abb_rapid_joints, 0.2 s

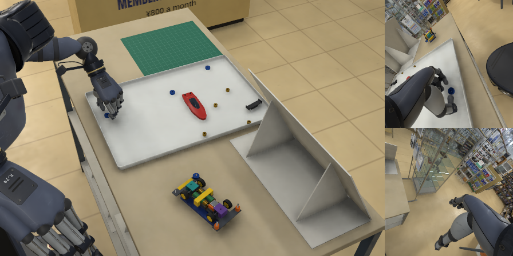R joints 112 52 -75 118 84 -97 65, 472 -189 468, 0 0 -100, 100 0 0, 96, tips 15 -12 123, 21 106 124, 4 106 125, -13 107 122, -28 104 102. L joints -60 7 56 114 87 -69 -82, 81 448 11, 0 0 -100, -91 42 0, 17, tips 17 -25 106, 17 -69 108, 6 -43 74, -10 -40 66, -22 -39 60. Torso joints 735. Base. Camera 789 -418 1010, -30 65 -70, 91 42 0
T_ROB_R: MoveAbsJ [112.2,52.0,-74.9,118.2,83.6,-97.3,64.6], vmax, fine, tool0;
T_ROB_R: g_MoveTo 96.0;
T_ROB_R: Set_thumb [14.9,-12.1,123.1];
T_ROB_R: Set_index [21.1,105.7,124.2];
T_ROB_R: Set_middle [3.9,106.3,125.3];
T_ROB_R: Set_ring [-12.5,106.7,121.6];
T_ROB_R: Set_little [-28.1,104.4,102.2];
T_ROB_L: MoveAbsJ [-59.8,6.7,55.5,113.6,87.3,-69.3,-82.0], vmax, fine, tool0;
T_ROB_L: g_MoveTo 16.7;
T_ROB_L: Set_thumb [17.3,-24.6,106.2];
T_ROB_L: Set_index [17.5,-69.3,107.7];
T_ROB_L: Set_middle [6.3,-43.2,74.2];
T_ROB_L: Set_ring [-10.1,-40.1,66.1];
T_ROB_L: Set_little [-21.6,-39.4,59.5];
Set_torso [735.4];
Set_base [0.0,0.0,0.0];

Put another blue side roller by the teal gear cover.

T_ROB_R: Set_thumb [14.9,-12.0,123.1];
T_ROB_L: MoveAbsJ [-58.8,6.6,54.4,111.9,86.5,-68.7,-83.2], vmax, fine, tool0;
T_ROB_L: g_MoveTo 16.5;
T_ROB_L: Set_thumb [17.2,-24.3,106.2];
T_ROB_L: Set_index [17.5,-69.4,107.7];
T_ROB_L: Set_middle [6.3,-43.2,74.3];
T_ROB_L: Set_little [-21.0,-39.4,58.9];
Set_base [0.1,0.1,0.0];
